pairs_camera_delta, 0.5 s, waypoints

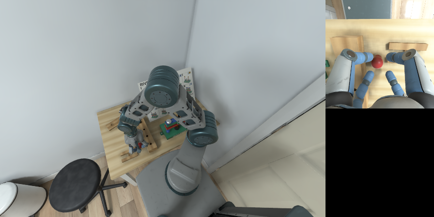R -157 224 773, 3 61 79, -95 -23 21, 50, tips 0 -35 157, 34 0 157, 0 35 157, -34 0 157. Base. Head -28 52. Camera 794, 0 -62 -79

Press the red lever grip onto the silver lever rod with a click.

position x=+0 y=+10 z=+13 rotation rx=+0.0 ry=-0.2 rz=-0.1 grip=-2 thumb thumb_x=+0 thumb_y=+2 thumb_z=+0 index index_x=-2 index_y=+0 index_z=+0 middle middle_x=+0 middle_y=-2 middle_z=+0 ring ring_x=+2 ring_y=+0 ring_z=+0 | base forward=+0 left=+0 turn_left=+0.0 | head pan=+0.1 tilt=+0.0
